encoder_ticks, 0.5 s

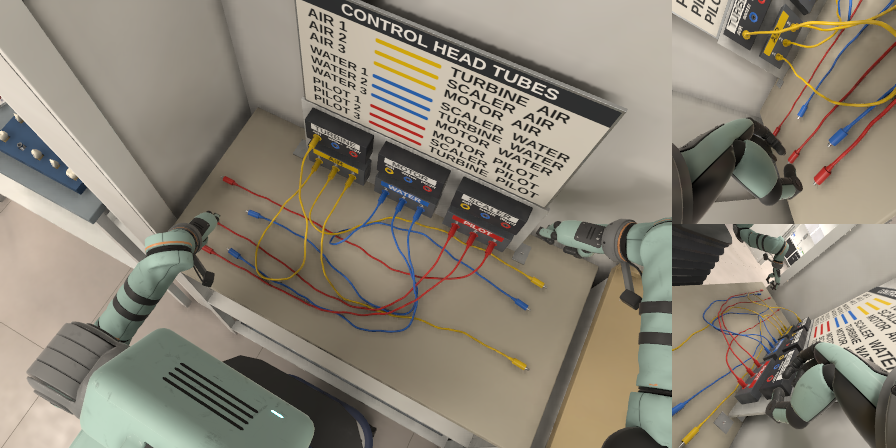R joints 72 66 -54 68 149 -92 -49, 558 -293 257, 17 5 -98, 2 100 5, 8, tips 15 25 90, 15 54 92, 5 36 62. L joints -7 24 0 140 43 -115 47, 333 324 72, -2 25 -97, -100 -4 1, 8, tips 15 -25 90, 15 -54 92, 5 -36 62. Torso joints 320. Base. Camera 99 -122 1130, 34 19 -92, 47 -88 -1
2864,2798,1432,2826,3746,1003,1488,8,15,25,90,15,54,92,5,36,62,1966,2318,2047,3642,2535,744,2585,8,15,-25,90,15,-54,92,5,-36,62,320,0,0,2048

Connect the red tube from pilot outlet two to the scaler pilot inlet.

2873,2798,1447,2692,3792,861,1448,8,15,25,90,14,54,92,5,36,62,1939,2317,2024,3625,2475,798,2586,8,15,-24,90,14,-54,92,5,-36,62,318,0,0,2048
